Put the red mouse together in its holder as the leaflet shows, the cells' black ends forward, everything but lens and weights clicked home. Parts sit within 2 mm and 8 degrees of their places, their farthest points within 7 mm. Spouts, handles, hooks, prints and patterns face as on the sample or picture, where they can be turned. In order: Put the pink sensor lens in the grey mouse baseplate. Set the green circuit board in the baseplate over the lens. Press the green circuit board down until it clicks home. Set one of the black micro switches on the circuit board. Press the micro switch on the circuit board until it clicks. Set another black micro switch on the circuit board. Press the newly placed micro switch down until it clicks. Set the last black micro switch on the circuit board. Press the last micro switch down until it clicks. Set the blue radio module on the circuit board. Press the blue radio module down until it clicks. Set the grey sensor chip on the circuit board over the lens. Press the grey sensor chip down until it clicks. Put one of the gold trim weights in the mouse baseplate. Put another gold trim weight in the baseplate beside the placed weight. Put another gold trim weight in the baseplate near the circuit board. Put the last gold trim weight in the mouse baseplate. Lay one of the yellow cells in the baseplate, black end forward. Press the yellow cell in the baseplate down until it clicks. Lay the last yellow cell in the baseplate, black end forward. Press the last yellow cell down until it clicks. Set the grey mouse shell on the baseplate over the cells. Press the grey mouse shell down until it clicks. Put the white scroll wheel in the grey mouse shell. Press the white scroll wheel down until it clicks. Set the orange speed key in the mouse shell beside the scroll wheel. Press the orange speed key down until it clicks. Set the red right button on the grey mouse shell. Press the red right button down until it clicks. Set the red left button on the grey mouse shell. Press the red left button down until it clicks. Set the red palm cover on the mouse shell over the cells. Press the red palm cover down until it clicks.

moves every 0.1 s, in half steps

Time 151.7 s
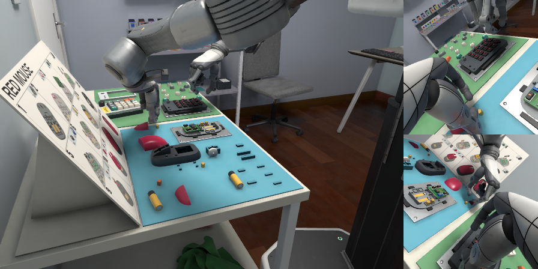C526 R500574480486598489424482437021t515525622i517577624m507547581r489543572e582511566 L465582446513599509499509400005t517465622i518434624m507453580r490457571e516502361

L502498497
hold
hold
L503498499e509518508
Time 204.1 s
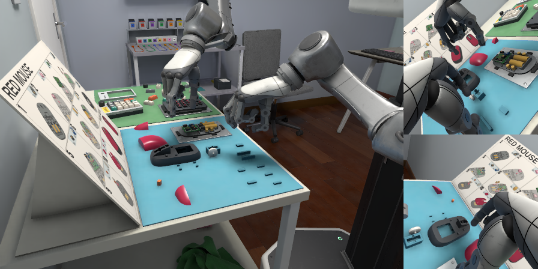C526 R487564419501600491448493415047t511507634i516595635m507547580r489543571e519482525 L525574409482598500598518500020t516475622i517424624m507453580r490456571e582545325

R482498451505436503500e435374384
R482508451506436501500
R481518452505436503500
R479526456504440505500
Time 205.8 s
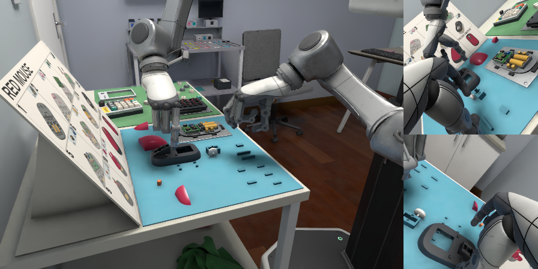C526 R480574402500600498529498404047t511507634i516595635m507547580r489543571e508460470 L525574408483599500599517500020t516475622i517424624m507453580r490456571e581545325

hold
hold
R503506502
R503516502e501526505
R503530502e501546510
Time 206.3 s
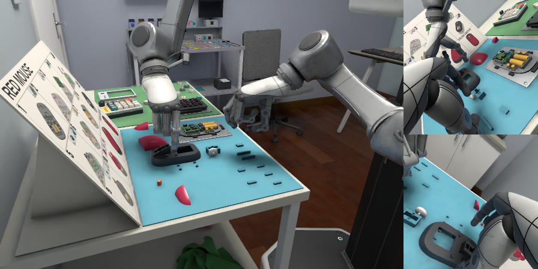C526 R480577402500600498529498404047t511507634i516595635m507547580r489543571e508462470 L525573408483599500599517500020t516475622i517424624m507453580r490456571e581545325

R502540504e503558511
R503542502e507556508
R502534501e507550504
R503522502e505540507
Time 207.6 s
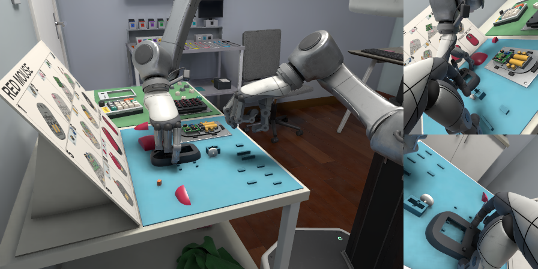C526 R480586402500600498529498404039t513513629i516589630m507547580r489543571e509475473 L525574409483599500599517500020t516475622i517424624m507453580r490456571e581545325

Rt501504495i500495495
Rt500504499i500498500
Rt500505502i501494502m500500499r500500499
Rt500510501i501490501m500500496r500500497
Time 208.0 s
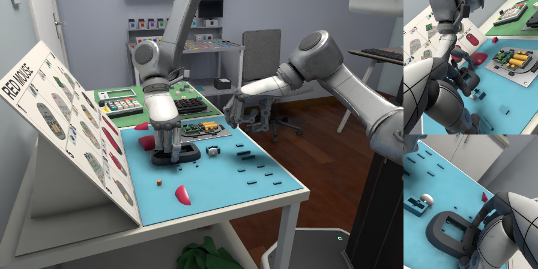C526 R480586402500600498529498404036t513515626i516587628m507547580r489543571e509475473 L525574409483599500599517500020t516475622i517424624m507453580r490456571e581545325

Rt500511500i501488499
Rt500512498i501488497m500500497r500500497
Rt500512498m500500497r500500497
Rt500511498m500500497r500500497
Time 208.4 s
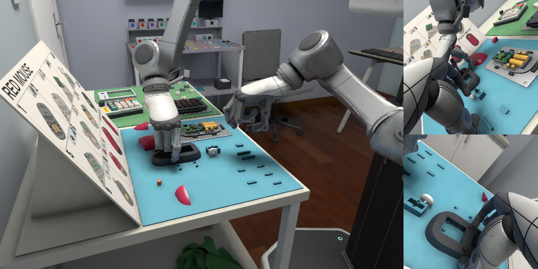C526 R480586402500600498529498404034t514516627i516585628m507547575r489543567e509475473 L525574409483599500599517500020t516475622i517424624m507453580r490456571e581545325

Rt500511498m500500497r500500497
Rt500511498m500500497r500501497
Rt500511498m500500497r500501497
R502492504t500511498m500500497r500501497
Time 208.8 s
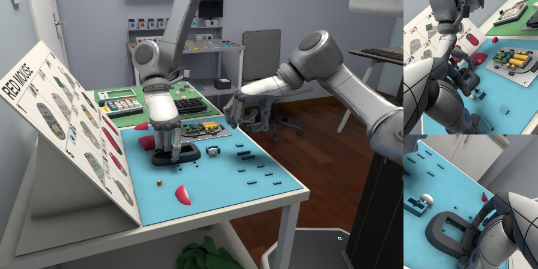C526 R480586402500600498529498404034t514516627i516585628m507547571r489544563e509475473 L525574408483599500599517500020t516475622i517424624m507453580r490456571e581545325

R503486506t500511498m500501497r500501498e500498516
R509472521t500511498e494482534
R515460541t500511499r500502499e490464550
R525456568t499509499m500501499
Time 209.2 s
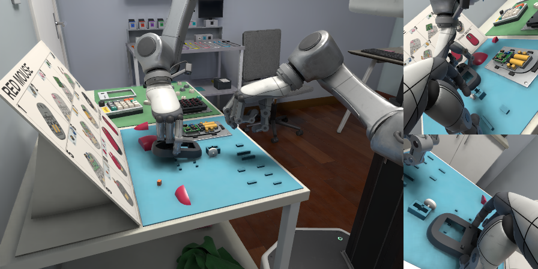C526 R481583404500600498529498404034t514517626i516586628m507548568r489545561e508470479 L525574408483599500599517500020t516475622i517424624m507453580r490456571e581545325

R538460587t499509499i502488498
R542474598498498499500t500510499
R545490602t500511498
R542504596t499511498i501490498
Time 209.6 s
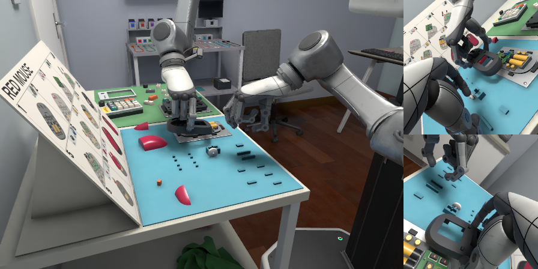C526 R490576425499600498530498405035t514516627i517585628m507549567r489547560e508462500 L525574409483599500599517499020t516475622i517424624m507453580r490456571e581545325

R535510580501498498500t499511498
R525510556t499511499
R517508535t499511499
R509504517t499511499
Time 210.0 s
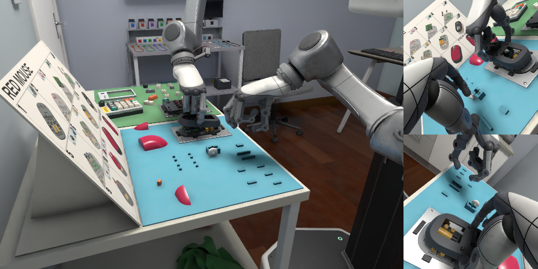C526 R495578438500600498530498405035t514516627i516585628m507549567r489547560e510462511 L525574409483599500599517500020t516475622i517424624m507453580r490456571e581545325

Rt499511498
Rt499512498
Rt499512498
Rt499512498
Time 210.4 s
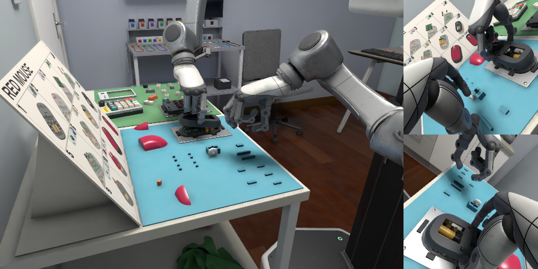C526 R495578438500600498530498405036t514516627i516586628m507549567r489547560e510462512 L525574409483599500599517499020t516475622i517424624m507453580r490456571e581545325

Rt499511498
Rt499511498
R501498498t499511498
Rt499511498
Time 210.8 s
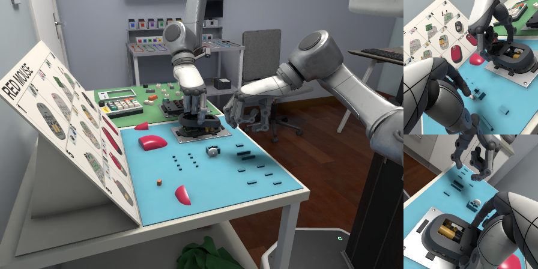C526 R495578438500600498530498405036t513515627i516586628m507549567r489547560e510462511 L525574409483599500599517499020t516475622i517424624m507453580r490456571e581545325

Rt499511498
Rt499512499
Rt499512499
R502500501501500498500t499512499
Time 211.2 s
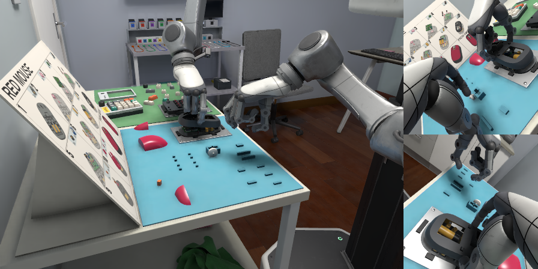C526 R495578438500600498530498405036t513515627i516586628m507549567r489547560e510462511 L525574409483599500599517499020t516475622i517424624m507453580r490456571e581545325

R502504501501500494500t499512498
R501508498503498490500t499512498
R499514497505498487500t499512498
R498516499506498485500t499511498
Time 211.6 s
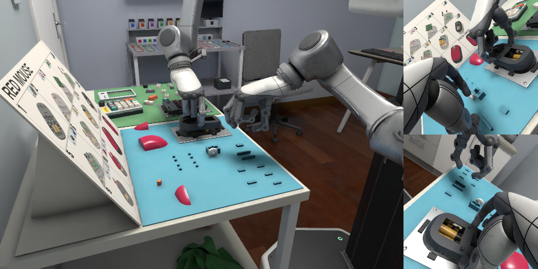C526 R495581438509600501531498405036t513515627i516586628m507549567r489547560e509463506 L525574409483599500599517500020t516475622i517424624m507453580r490456571e581545325

R500516500505498487500t499511498e495526469
R502512501503498490500t499511498e501522487
R502506501t499512498e500520493
R502502501t499512498e502512501
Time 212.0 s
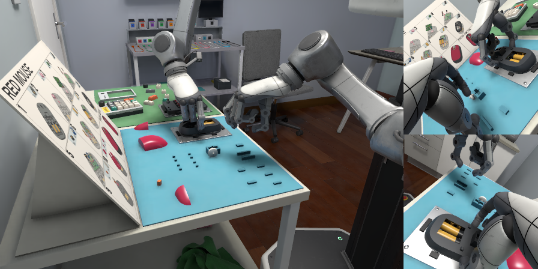C526 R495583438514599503532498405036t513515627i516586628m507549567r489547560e509467503 L525574409483599500599517499020t516475622i517424624m507453580r490456571e581545325

Rt499511498
Rt499511498
Rt499511498
Rt499511498
Rt500506499i501494499
Rt500500501i500499500
Rt500500501i500501501
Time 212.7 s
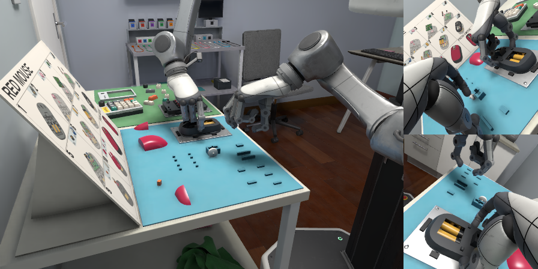C526 R495584438514599503532498405036t513515626i517586628m507549567r489547560e509468503 L525574409483599500599517500020t516475622i517424624m507453580r490456571e581545325

Rt500499501
Rt500500501i500501502
Rt500500501i500501502
Rt499497504i500504505
Rt499496504
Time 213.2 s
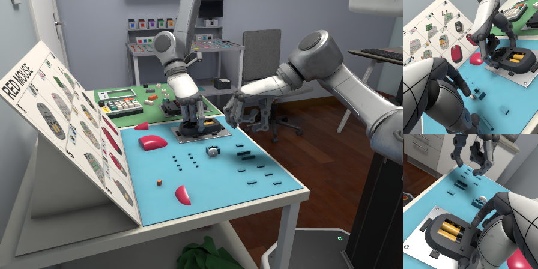C526 R495583438514599503532498405040t513513629i516590631m507549567r489547560e509468503 L525574409483599500599517499020t516475622i517424624m507453580r490456571e581545325

Rt499497503m500499502r500499502
Rt500498501m500499506r500498505
R502494501r500497507
R502486501i500501500m500500507r500498507
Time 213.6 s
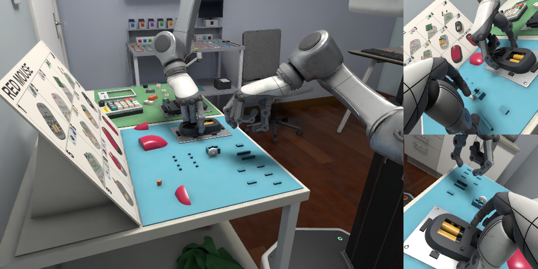C526 R495583438514599503532498405044t512509632i516592634m507548572r489544565e509467503 L525574409483599500599517499020t516475622i517424624m507453580r490456571e581545325

R502478501m500500506r500499505e500490507
R503476499m500499506r500500504e501492510
R503482499e502494508
R502490501e501500503
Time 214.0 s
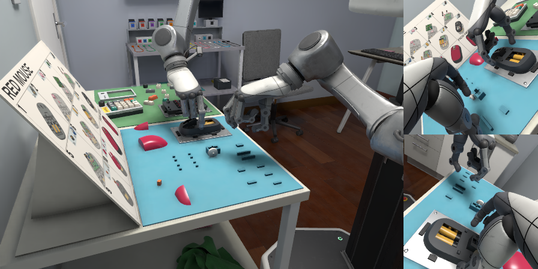C526 R495579438514599503532498405045t512509632i516593634m507547579r489543571e509465505 L525574409483599500599517499020t516475622i517424624m507453580r490456571e581545325

hold
hold
hold
R507492492497500501500t500498502i500502502
R513486482496502500500
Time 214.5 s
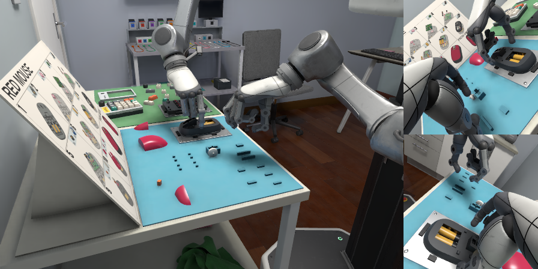C526 R495579437514599502532497405046t512508632i516593634m507547580r489544571e509465506 L525574409483599500599517499020t516475622i517424624m507453580r490456571e581545325

R521484471491504499500i500501501
R526488462487504499500
R525494464487504499500
R521498471491504499500
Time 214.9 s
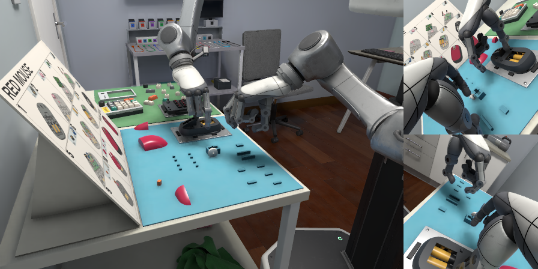C526 R499576431515599495530491405048t511507634i516594635m507547580r489544571e510467508 L525574409483599500599517499020t516475622i517424624m507453580r490456571e581545325

R512498484
R507500495497500501500
R503498499
hold
